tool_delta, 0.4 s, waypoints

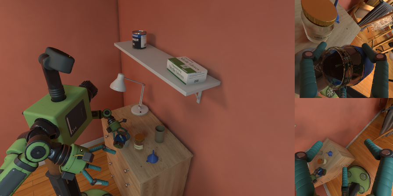R -126 553 396, 79 60 15, 18 1 -98, 102. L -149 967 923, 57 58 -58, 4 -73 -68, 91. Camera 1071, 1 55 84, 100 -2 0

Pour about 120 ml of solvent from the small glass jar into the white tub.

R500500500500500500501 L506499500500500475490
